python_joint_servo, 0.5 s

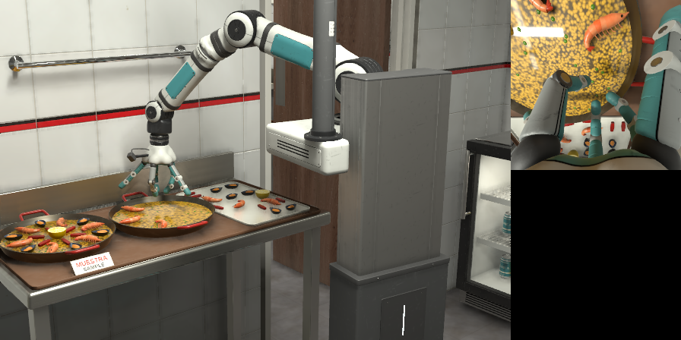R joints -31 63 72 5 44 71, 614 349 81, -1 6 -100, 72 -69 -5, 36, tips 0 -26 147, 111 -36 131, 15 21 147, -15 21 147, -111 -36 131. Torso joints 889. Base. Camera -1373 1090 705, 85 -46 -26, -48 -88 0
arm.servo_j([-0.539, 1.101, 1.250, 0.083, 0.771, 1.245])
arm.gripper.move(0.036)
arm.move_thumb(0.000, -0.026, 0.147)
arm.move_index(0.111, -0.036, 0.131)
arm.move_middle(0.015, 0.021, 0.147)
arm.move_ring(-0.015, 0.021, 0.147)
arm.move_little(-0.111, -0.036, 0.131)
torso.move(0.889)
base.move(0.000, 0.000, 0.000)

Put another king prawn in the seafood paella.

arm.servo_j([-0.374, 1.028, 1.410, 0.088, 0.709, 1.195])
arm.move_index(0.113, -0.037, 0.128)
arm.move_ring(-0.016, 0.021, 0.147)
arm.move_little(-0.113, -0.036, 0.129)
